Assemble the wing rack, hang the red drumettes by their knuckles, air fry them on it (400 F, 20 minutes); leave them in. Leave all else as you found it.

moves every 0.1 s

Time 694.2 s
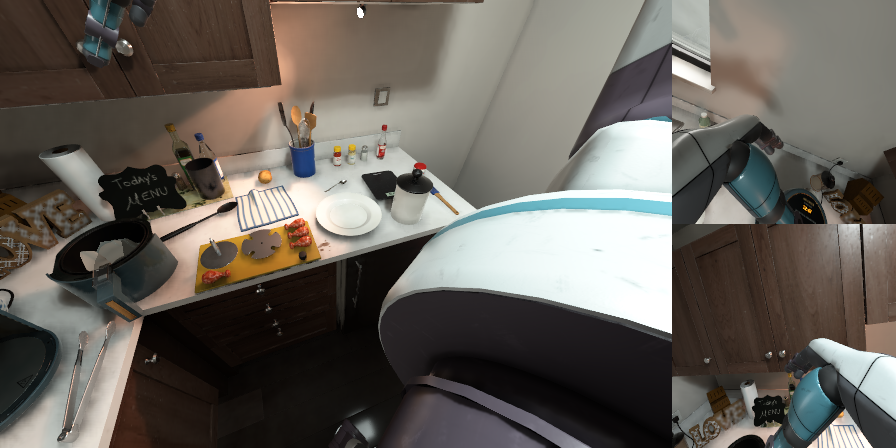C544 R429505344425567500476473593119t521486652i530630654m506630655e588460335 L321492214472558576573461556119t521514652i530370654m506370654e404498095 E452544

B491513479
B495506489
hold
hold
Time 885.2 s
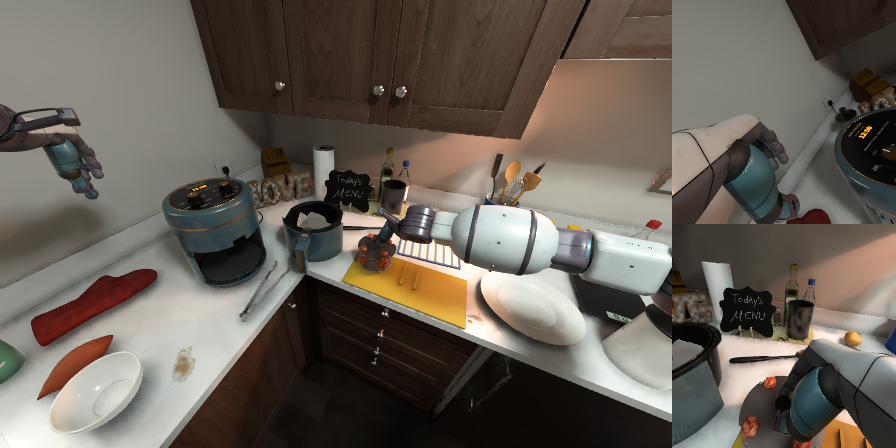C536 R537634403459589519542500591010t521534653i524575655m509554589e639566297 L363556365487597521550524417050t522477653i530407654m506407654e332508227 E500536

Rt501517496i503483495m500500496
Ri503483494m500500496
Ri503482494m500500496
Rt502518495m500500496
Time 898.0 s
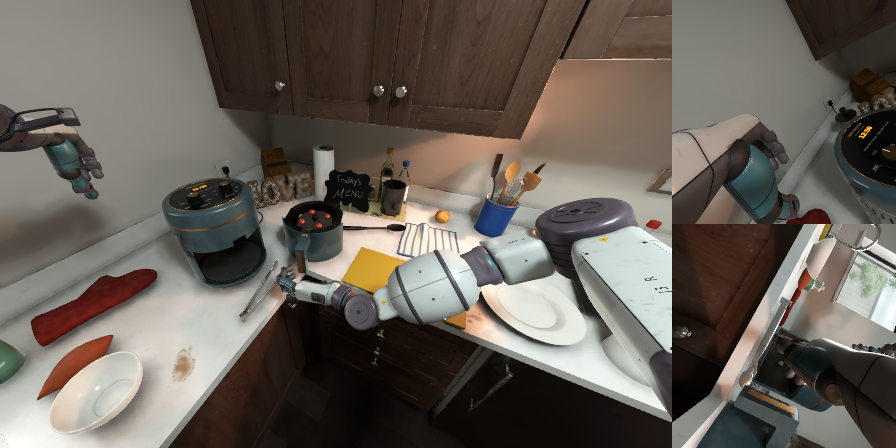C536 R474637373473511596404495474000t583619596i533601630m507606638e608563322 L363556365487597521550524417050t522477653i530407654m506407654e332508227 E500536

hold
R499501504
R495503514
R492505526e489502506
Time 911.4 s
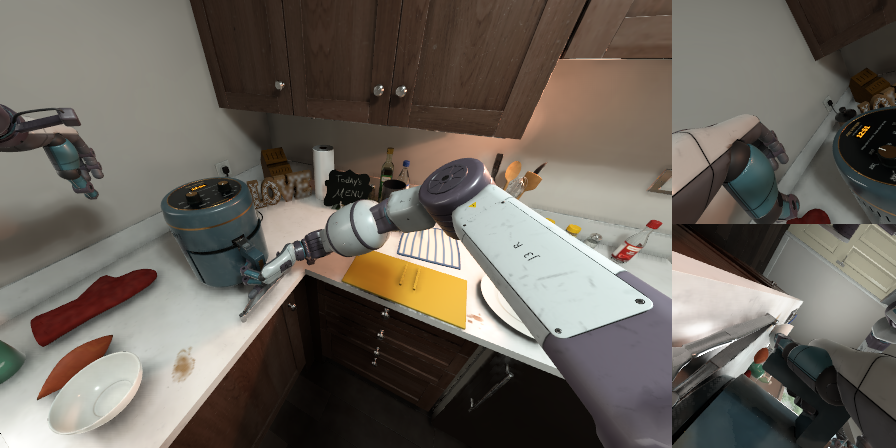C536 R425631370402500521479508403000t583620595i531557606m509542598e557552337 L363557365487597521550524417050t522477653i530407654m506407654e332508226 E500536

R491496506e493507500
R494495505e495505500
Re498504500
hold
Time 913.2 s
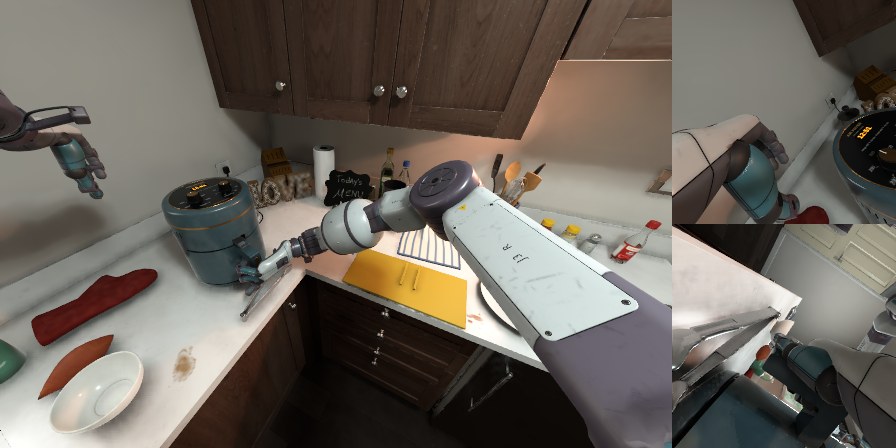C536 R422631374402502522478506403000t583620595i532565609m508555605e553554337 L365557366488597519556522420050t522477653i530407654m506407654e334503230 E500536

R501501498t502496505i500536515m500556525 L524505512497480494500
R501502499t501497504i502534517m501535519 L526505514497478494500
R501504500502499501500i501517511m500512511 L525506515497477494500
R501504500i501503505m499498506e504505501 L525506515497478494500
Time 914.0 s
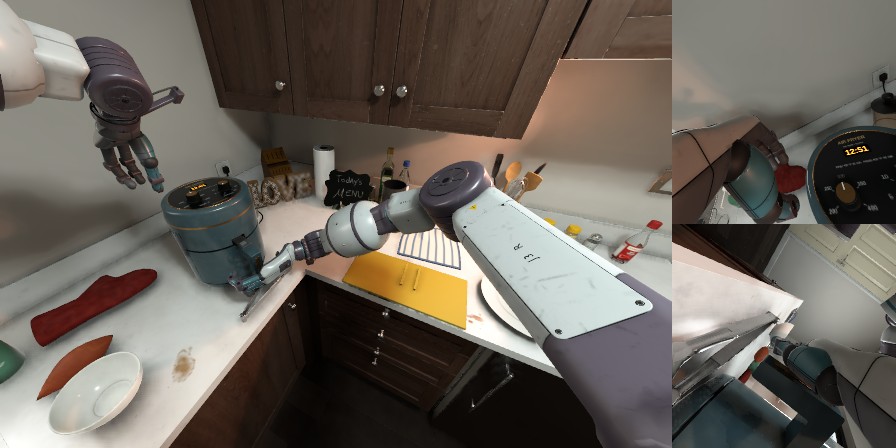C536 R426631370402499522478508403000t584616601i533601630m507606637e559553337 L385562375498600505594504467050t522477653i530407654m506407654e361476265 E500536

R530501475 L529502514497478494500e522505543
R531501476t499501498 L525502513497480494500e516511538
R529501476 L522502512497482495500e514511532
R530501476500502499500 L516503509497486496500e511510525
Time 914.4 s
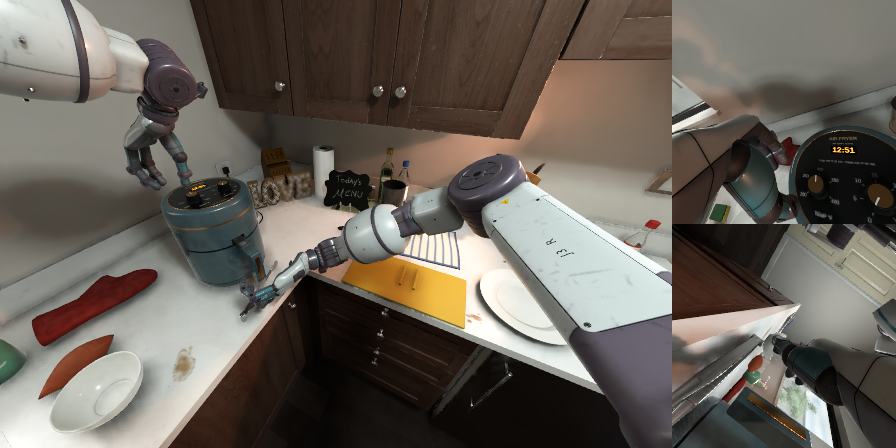C536 R437632361402499522478508403000t583618598i533601630m507605637e571550336 L396563381504600501600496495050t522477653i530407654m506407654e368479281 E500536

R532500475500505500500 L512502506498490497500
R535498475500509500500 L507498503
R537500474500511500500
R536499475500512500500
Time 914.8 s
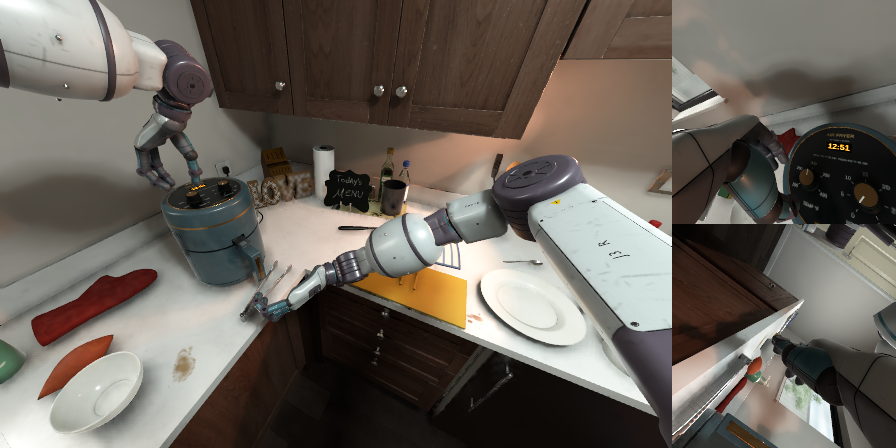C536 R451632351406499533467509406000t583618598i533601630m507605637e591549331 L400564383507600500600493504050t522477653i530407654m506407654e371480286 E500536

R532499478500511500500
R525500483500508500500e542511481
R518501488500506500500e530509485
R510500494e516505492
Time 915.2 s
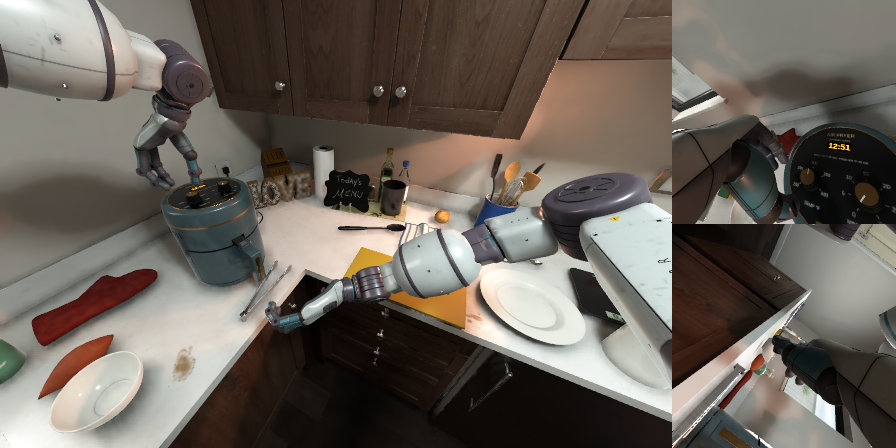C536 R462631344411499545455509411000t583618598i533601630m507605637e608554323 L399564383507600500600493504050t522477653i530407654m506407654e370480286 E500536

hold
R500500500
hold
hold
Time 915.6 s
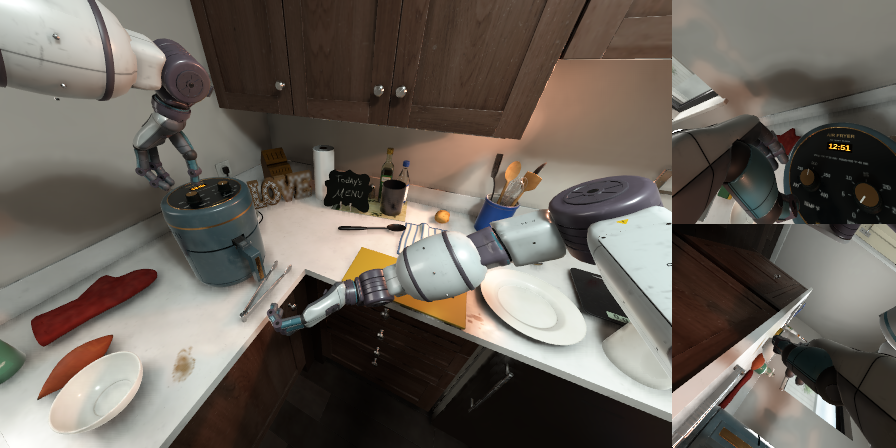C536 R463631343411499546454509412000t583618598i533601630m507605637e610554322 L399563383507600500600493504050t522477653i530407654m506407654e371480285 E500536

L498509509i500499500
L496519517t500496500i500502500m500502500
L495527519t500499500i500501500m500501500e500518517
L496527515t500498500e493523514
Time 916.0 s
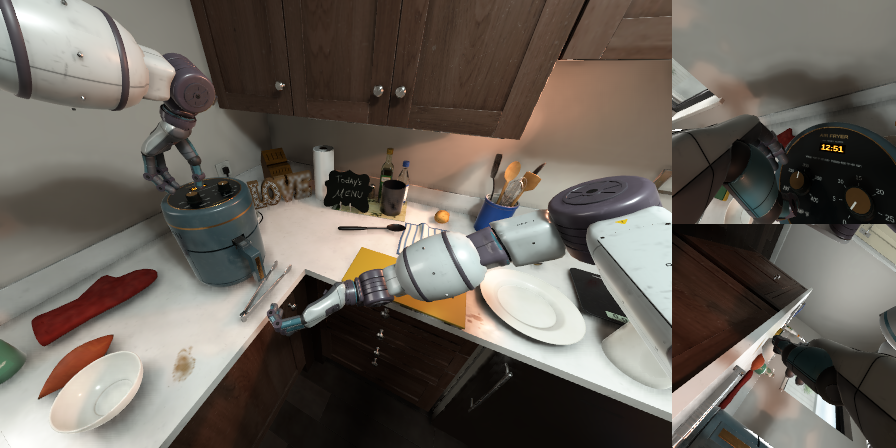C536 R463631343411499546454509412000t583618598i533601630m507605637e609554322 L398569388507600500600493504046t522475653i530408654m506408654e372484290 E500536

L497525508t500501500e492522509
L498521502
R500497499500500500500 L500510499
hold
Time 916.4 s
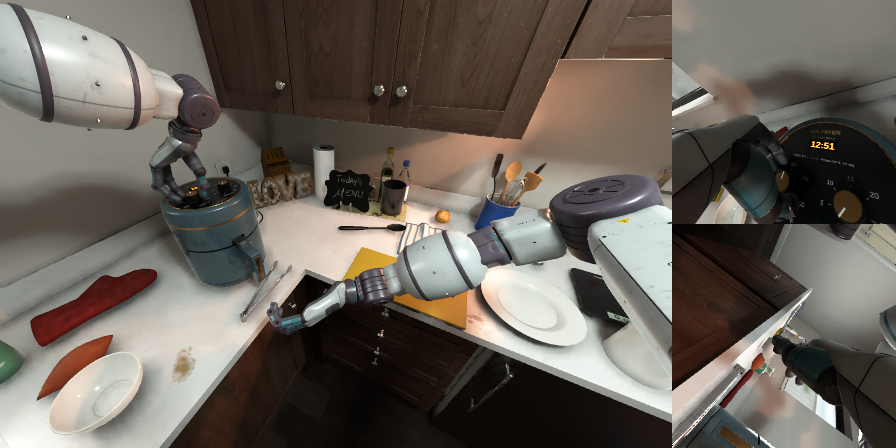C536 R463631343411499546454509412000t583618598i533601630m507605637e610553322 L397577390507600500600493504047t522475653i530408654m506408654e370490293 E500536

hold
hold
hold
Li500501501
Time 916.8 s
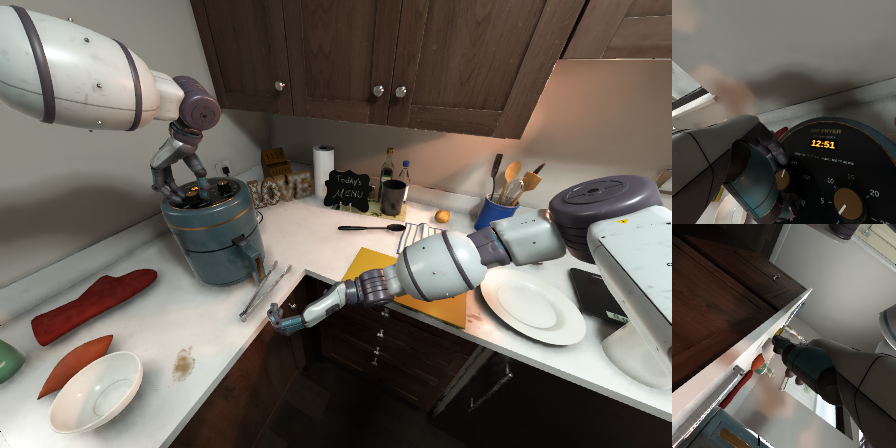C536 R463631343411499546454508412000t583618598i533601630m507605637e609554322 L397577390506600500600494504047t522476653i529408654m506408654e370490293 E500536

L500502500500500499500
L500502500t500497500i500502500m500503500
L500503499t500496500i500505500m500505500
L499503499i500506500m500505500
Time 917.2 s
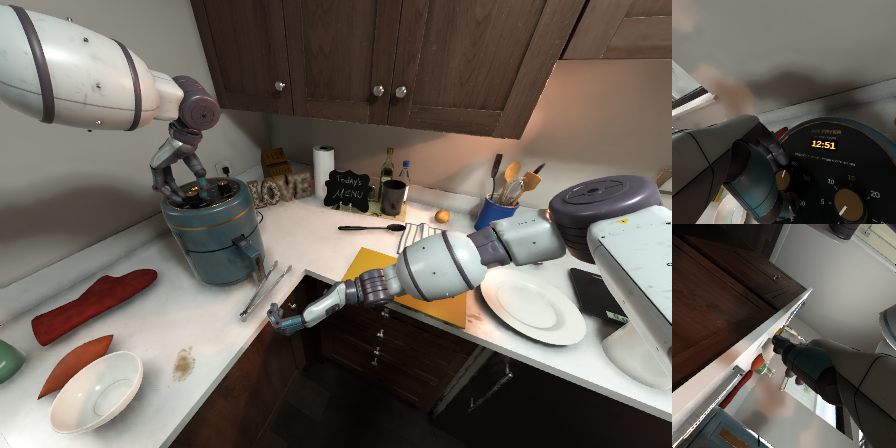C536 R463631343411499546454508412000t583618598i533601630m507605637e609554322 L397577390506600501600494504043t522474653i530409655m506411654e370490293 E500536

Lt500497500i500505500m500505500
Lt500501500i500506500m500505500
Li500507500m500505500
Lm500505500
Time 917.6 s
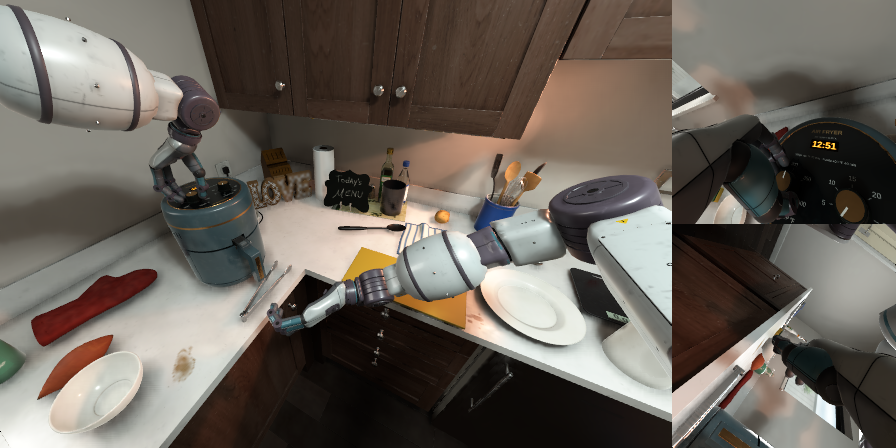C536 R463631343411499546454508412000t583618598i533601630m507605637e609554322 L397577389506600501600494504038t522474653i530413655m506417654e369490293 E500536

Li500507499m500505500
Li500508499m500505500
L501503500499503499500m500505500
L501502500500517499500i500505500m500505500
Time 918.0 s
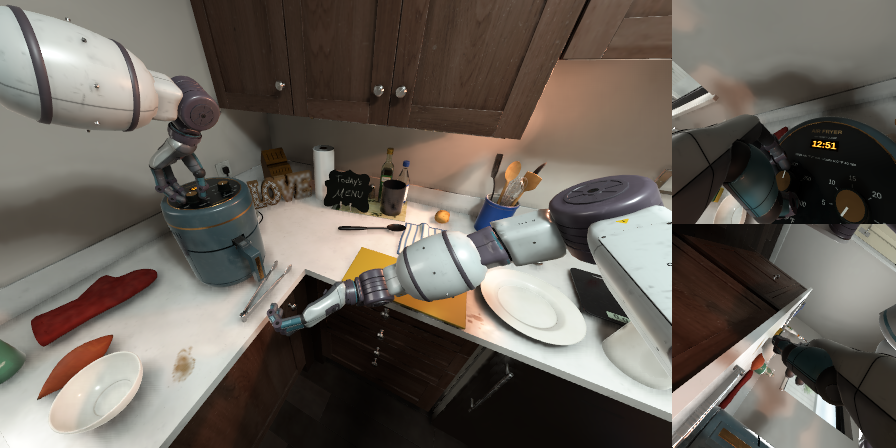C536 R463631343411499546454508412000t583618598i533601630m507605637e609554322 L397577389506600500600494503032t522474653i530420655m506423655e369490293 E500536

L501502500500533500500i500505500m499500500
L500502500500547500500t500495500i500502499m500502499
L501502500500554500500t501486498i500507498m500504498
L501502500500557499500t501478495i500513495m501507497e457525459
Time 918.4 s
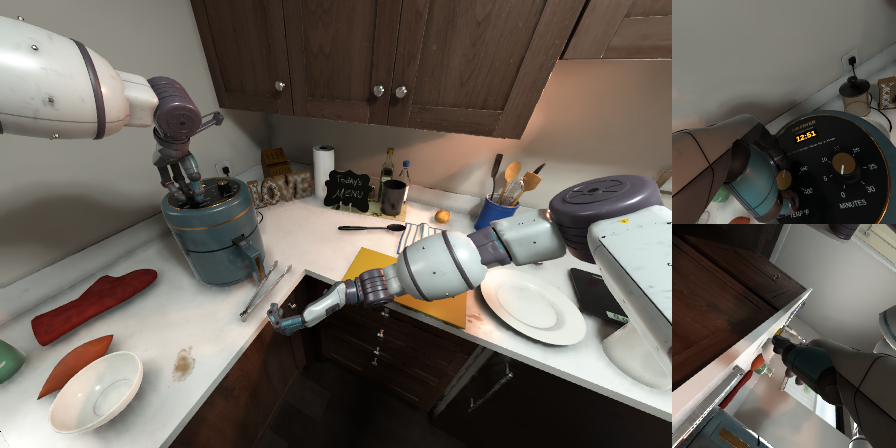C536 R463631343411499546454508411000t583618598i533601630m507605637e609553322 L397578389505600496586494449028t522472653i530421655m506425654e359492282 E500536

L500501499500557499500t501477494i500515495m500507497
L500502499500553499500t501477495i500518495m500509497e467525464
L500501498500548499500
L499501497500545499500t500478494
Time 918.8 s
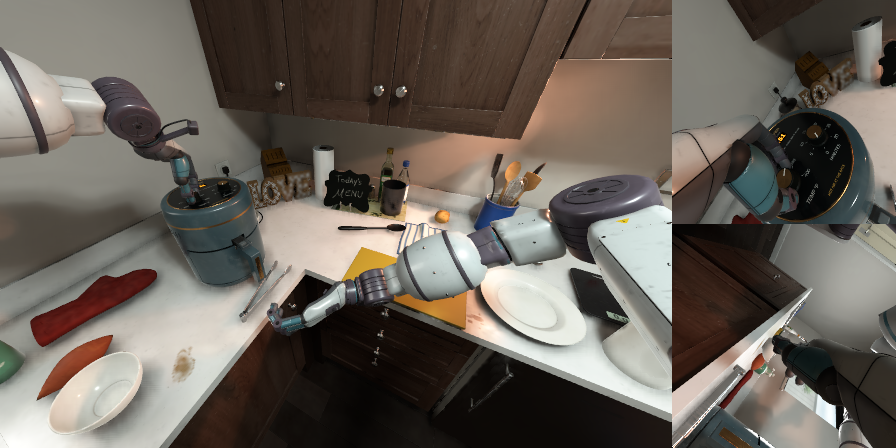C536 R463631343411499546454508411000t583618598i533601630m507605637e610553322 L398577389501600493530493405026t523469653i531420655m505426654e346501269 E500536

L499502497500542499500t499479494i499519493
L498502497500540499500
L498503497499539500500
L498502496499539500500e493523501
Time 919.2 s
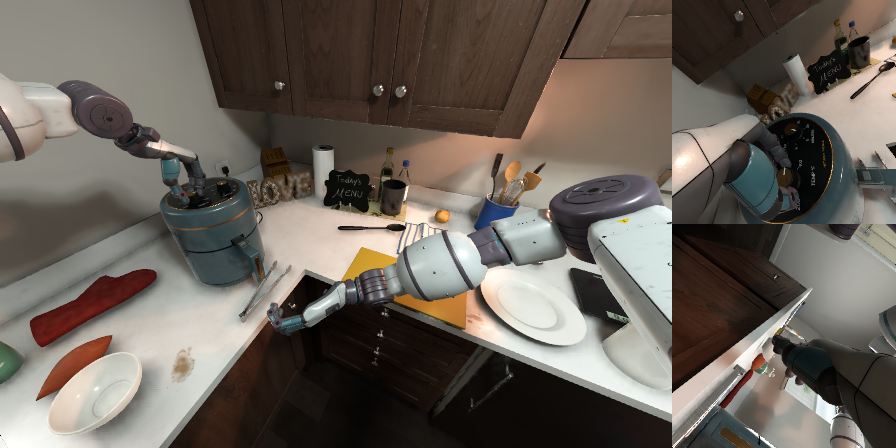C536 R463631343411499546454508412000t583618598i533601630m507605637e609553322 L398577389498600494475494403025t524468653i531419655m505425655e341509265 E500536

L497502497499537500500i499518494
L497503497499524499500i499520494m502510496
hold
hold
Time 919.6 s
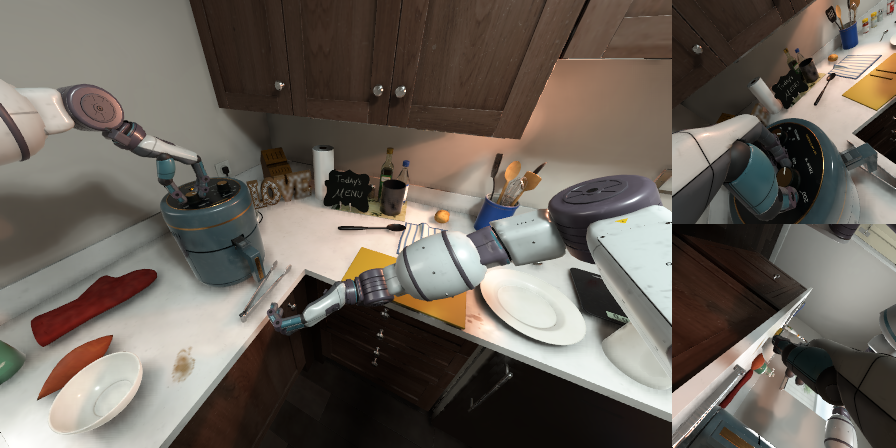C536 R463631343411499546454508411000t583618598i533601630m507605637e609554322 L398578390496600496444494418025t523468653i531419655m505425655e340515267 E500536

hold
L497502497498507500500
L498502498498514500500
L499502499498518501500
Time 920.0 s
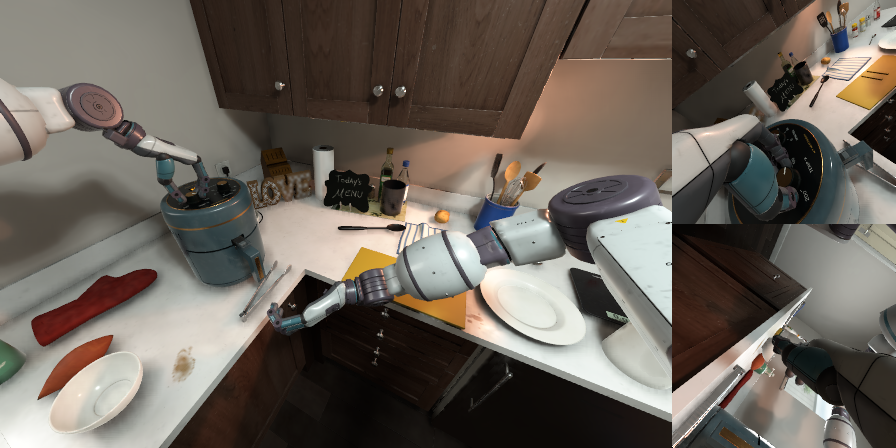C536 R463631343411499546454508412000t583618598i533601630m507605637e609554322 L398578390496600496437495423025t523468653i532419655m505425655e340515269 E500536

L499502498499517501500t498481494
L498502498499511500500
L498502497498505500500t495481495i498519494m501509496
L498502497
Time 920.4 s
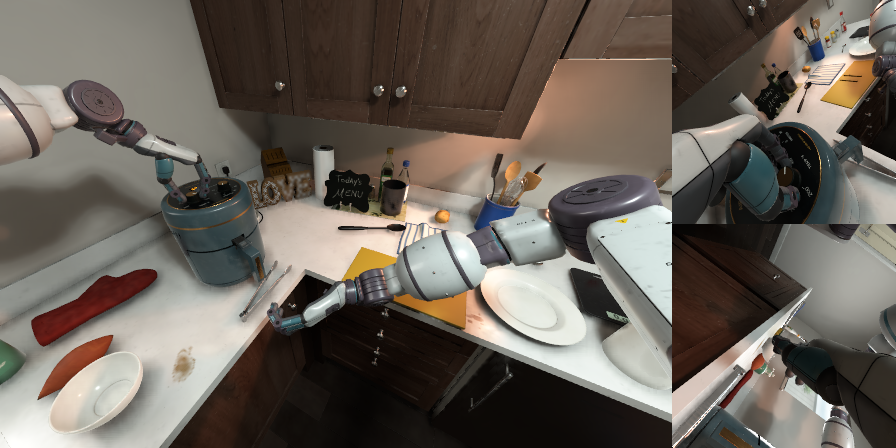C536 R463631343411499546454508412000t583618598i533601630m507605637e609554322 L398578390496600497426495433025t526468653i531419655m505426655e341516271 E500536

hold
hold
Lt497490498i499510498m501504498
L498501497t500500499i500501500m501500500
Lt500501500i500499500m500499500
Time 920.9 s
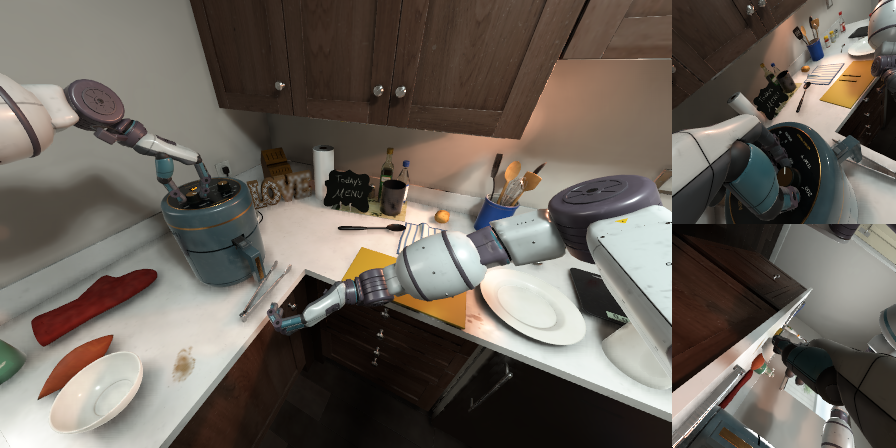C536 R463631343411499546454508412000t583618598i533601630m507605637e609554322 L398577390495600496426494433027t526469653i530417656m505425655e341516271 E500536

L498499498
L499490498t500501500i500501499m500500499
L500481499500499500500t500502500i500501499m500500499
L502479502500491500500t500505500i500498499m500496499
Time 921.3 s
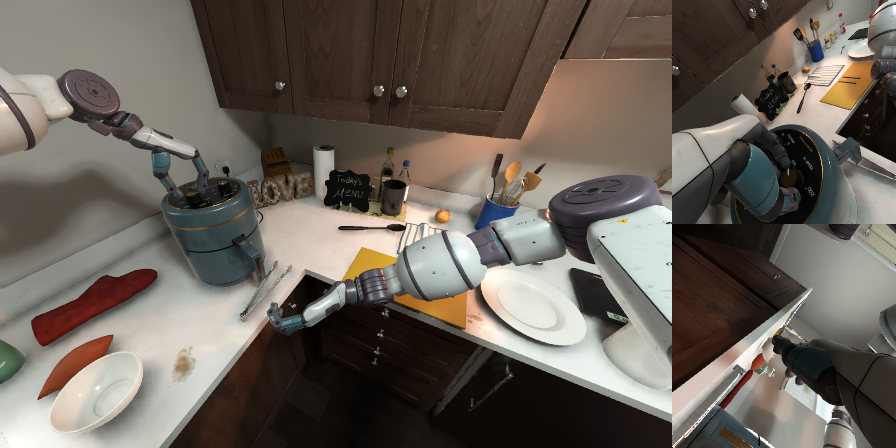C536 R463631343411499546454508412000t583618598i533601630m507605637e609554322 L398573390495600496427494432030t526470653i530416655m505424654e342515271 E500536

L504486504500481500500t498508500i500493499m500488500
L507494507499471500500t497508500i499492500m500485500
L508498510500464500500t497505500
L509500511500461500500t497501500
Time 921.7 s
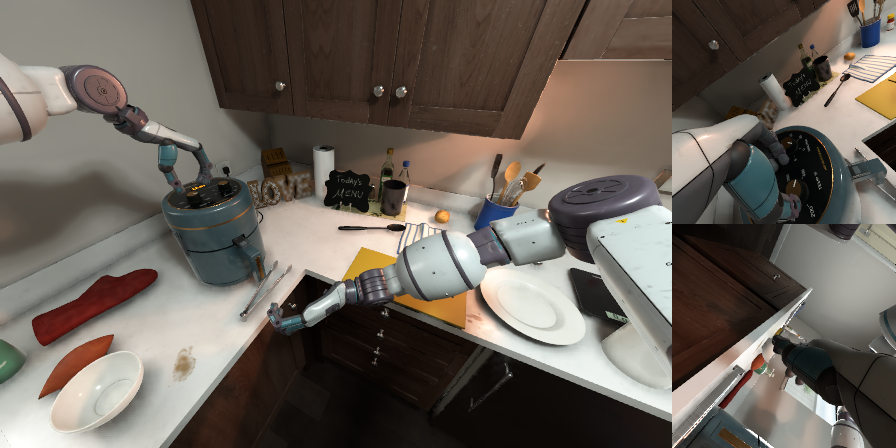C536 R463631343411499546454508412000t583618598i533601630m507605637e609554322 L401570393498600493460493408049t523478653i530408655m505409654e344508270 E500536

L509500510501461500500t498498500m501498500
L508500510501461500500
L508500510501461501500
L508500510500460501500
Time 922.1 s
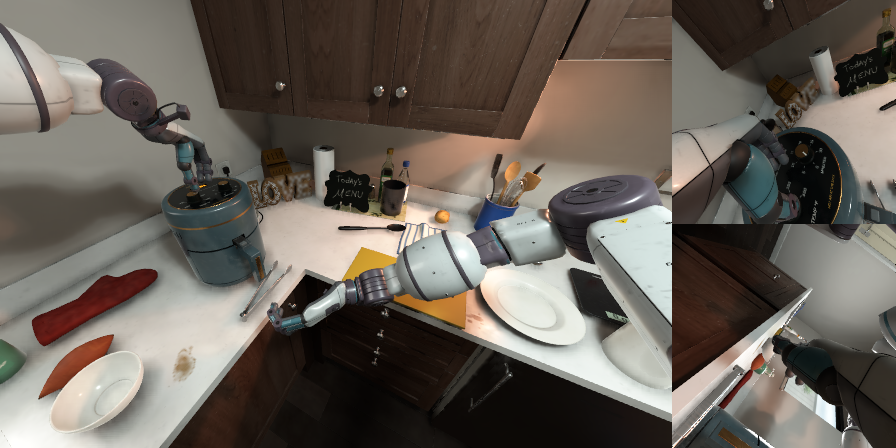C536 R463631344411499546454508412000t583618598i533601630m507605637e609554322 L404570397502600493513493401048t522476653i530408655m506408654e351495273 E500536

L510501511500457501500
L510501512500455501500e543469532
L510501512500454501500e534490536
L510501512500454501500e526510542
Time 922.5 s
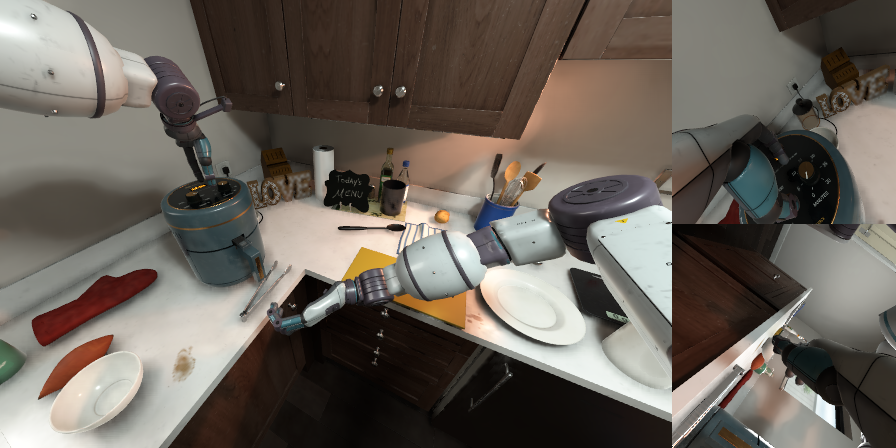C536 R463631343411499546454508412000t583618598i533601630m507605637e609553322 L407570401506600495568493427048t522476653i530408655m506408654e365485284 E500536

Re501501500 L508503512500453500500e523523545
L508502512500454500500e525525545
L508502510499456500500e529520541
L509506507498461500500e534511537
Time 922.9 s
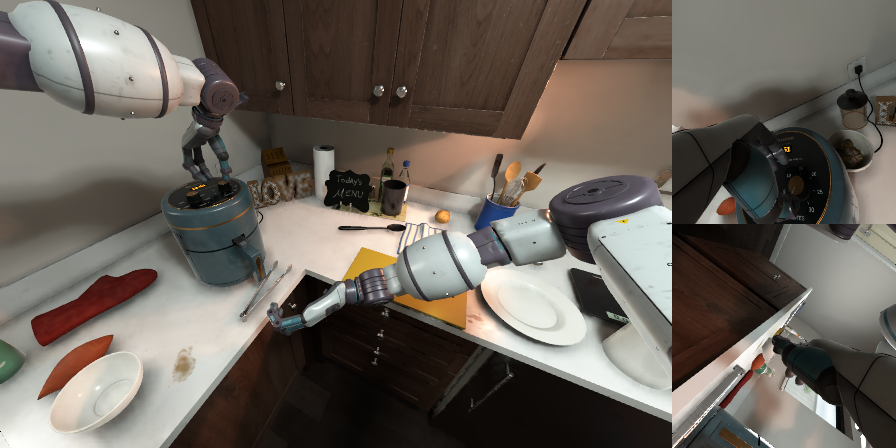C536 R463631343411499546454508412000t583618598i533601630m507605637e610554322 L411571405508600499598492481048t522476653i530408655m506408654e375493300 E500536

L508507506499471501500e528507527
L506510504499482501500
L502516502499491500500
L499519501
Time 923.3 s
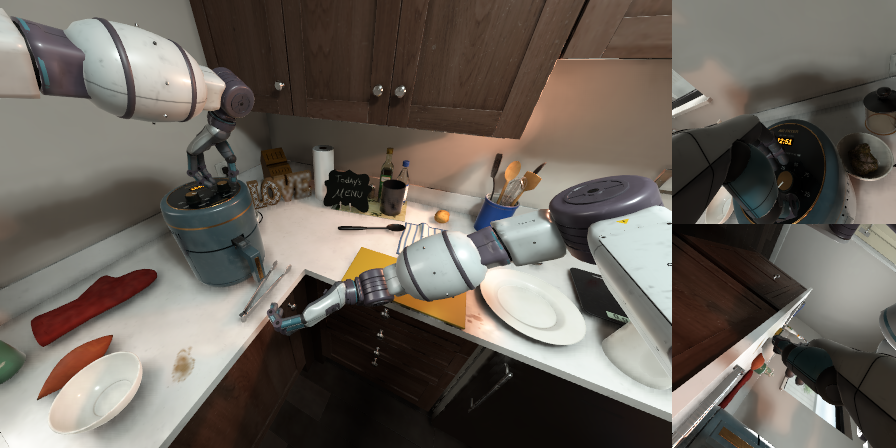C536 R463631343411499546454508412000t583618598i533601630m507605637e609554322 L412575407507600501600493504048t522476653i530408655m506408654e383496308 E500536

L499514500
hold
hold
hold
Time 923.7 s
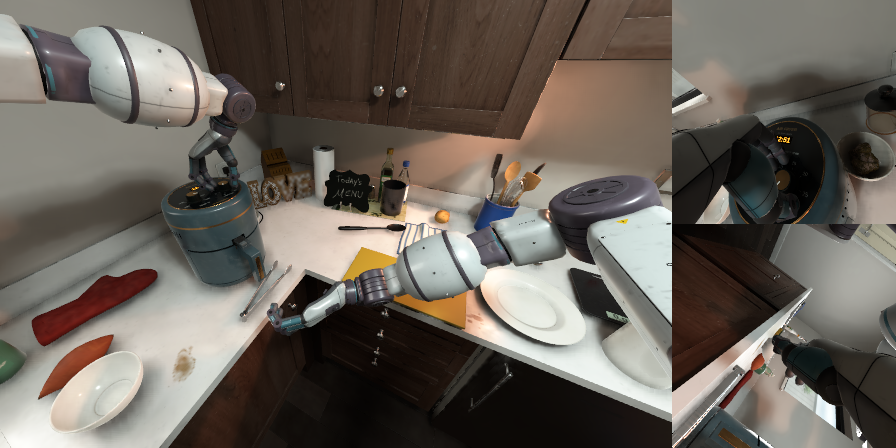C536 R463631343411499546454508412000t583618598i533601630m507605637e609554322 L412577407507600501600493504048t522476653i530408655m506408654e383497309 E500536

hold
hold
L499503499t500499500i500502500m500501500
Lt500495500i500505500m500505500
Li500505500
